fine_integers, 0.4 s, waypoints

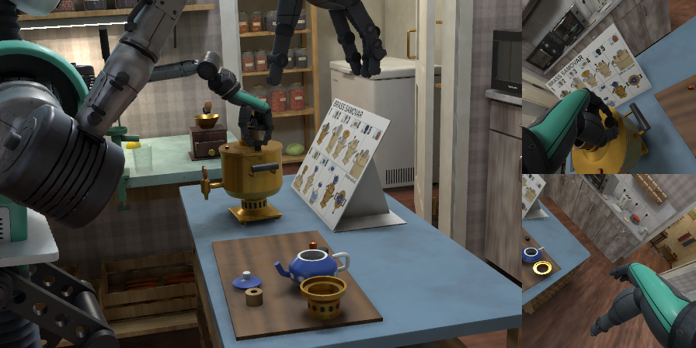R 366 -470 467, 1 0 -100, 100 1 1, 96, tips 15 -12 123, 21 106 124, 4 106 125, -13 107 122, -28 104 102. L 607 280 219, 1 0 -100, -99 12 -1, 11, tips 15 -29 124, 15 -65 125, 7 -45 69, -10 -42 61, -22 -41 56. Base. Camera -4 -1128 546, 39 88 -26, 91 -41 -5
36626,-47009,46747,22098,22294,88,9600,1494,-1203,12307,2112,10564,12424,394,10632,12533,-1255,10667,12163,-2816,10435,10223,60716,28003,21943,-20779,23490,-73,1117,1516,-2880,12402,1542,-6539,12532,692,-4455,6868,-1001,-4184,6119,-2182,-4088,5581,0,0,0

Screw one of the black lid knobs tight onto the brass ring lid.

36601,-47012,46750,22097,22294,89,9600,1492,-1200,12307,2113,10562,12425,393,10631,12533,-1256,10666,12164,-2816,10434,10224,60700,28019,21967,-20781,23489,-72,0,1330,-3966,12187,1841,-5323,12305,684,-4463,6801,-1007,-4184,6083,-2152,-4090,5596,0,-22,1
